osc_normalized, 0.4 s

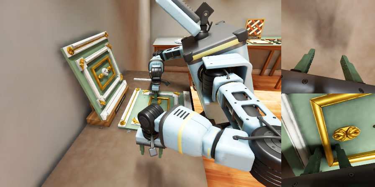R 340 -62 30, -1 0 -100, 0 100 0, 34. L 298 452 97, 0 0 -100, 100 -1 0, 63. Base. Camera 244 794 623, 21 -81 -54, -98 -22 -5

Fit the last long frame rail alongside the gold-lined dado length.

[0.005, 0.001, 0.077, 0.000, 0.000, 0.000, 0.38, 0.000, 0.000, 0.000, 0.000, 0.000, 0.000, -0.15, 0.000, 0.000, 0.000]
